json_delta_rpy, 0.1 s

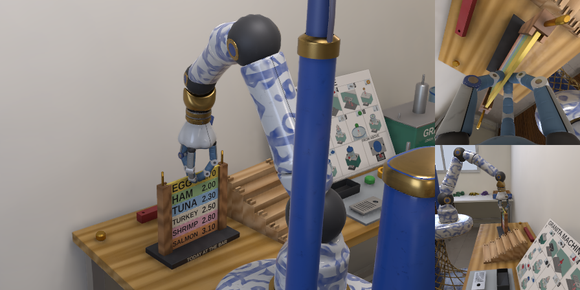R 487 -30 193, 6 1 -100, -99 -10 -7, 6, tips 0 -15 146, 7 6 144, -7 5 144. Base. Camera -671 797 865, 73 -56 -38, -61 -79 1

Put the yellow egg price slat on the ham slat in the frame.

{"arm": {"grip": 0.07, "thumb": {"thumb_x": 0.0, "thumb_y": -1.7, "thumb_z": 0.0}}}
